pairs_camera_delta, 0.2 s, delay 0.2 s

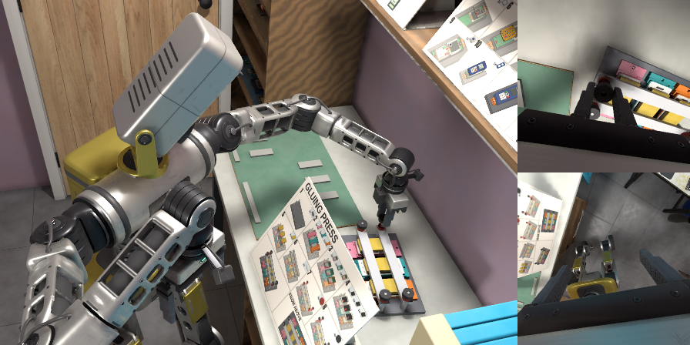R -113 207 957, -5 75 66, -60 51 -62, 110. L 356 129 1573, -5 75 66, 25 65 -72, 29. Base. Camera 1211, 5 -75 -66

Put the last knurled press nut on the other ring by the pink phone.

L: position x=+0 y=+4 z=+3 grip=-10
